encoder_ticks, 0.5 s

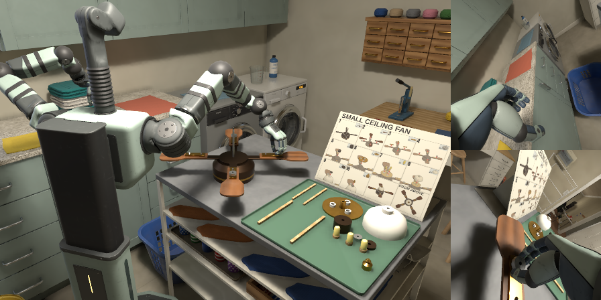R joints 128 17 -5 81 57 -36 60, 469 -495 120, 0 -1 -100, -43 -90 1, 19, tips 14 21 104, 18 54 106, 3 51 106, -11 46 102. L joints 170 62 44 123 79 -9 -28, 425 330 283, 0 0 -100, -99 -17 0, 48, tips 13 -9 104, 17 -70 106, 4 -70 105, -10 -71 103. Torso joints 727. Base. Camera -811 -653 712, 87 26 -42, 28 -96 -1
3509,2238,1990,2964,2701,1639,2731,19,14,21,104,18,54,106,3,51,106,-11,46,102,3984,2754,2544,3450,2944,1950,1727,48,13,-9,104,17,-70,106,4,-70,105,-10,-71,103,727,0,0,2048

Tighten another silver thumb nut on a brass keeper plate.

3507,2236,1991,2960,2700,1634,2728,25,13,17,105,18,58,105,3,54,106,-11,50,102,3983,2754,2543,3449,2943,1951,1727,48,13,-9,104,18,-70,105,3,-70,106,-10,-71,103,727,0,0,2048
